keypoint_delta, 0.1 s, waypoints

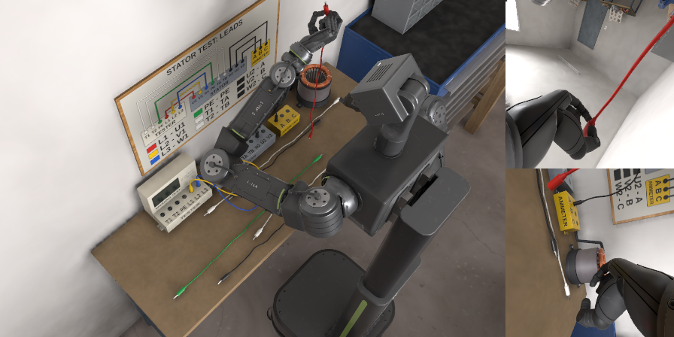R 372 1432 1169, 15 79 59, -88 -17 44, 13, tips 14 22 90, 14 58 92, 6 37 62, -8 34 56, -18 32 50. L 196 868 1021, 10 -53 84, -96 19 23, 2, tips 14 -29 90, 15 -48 92, 5 -38 52, -8 -36 47, -18 -35 42. Base. Camera 2383, 0 85 53, 100 -1 0

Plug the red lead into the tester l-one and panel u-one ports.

R500500501505502497497500502t501499500i500500500m500500499r500500500l500500500 L500500499504499499496501502t501494497i501506497m500500501r500500500l501501501 B500500500
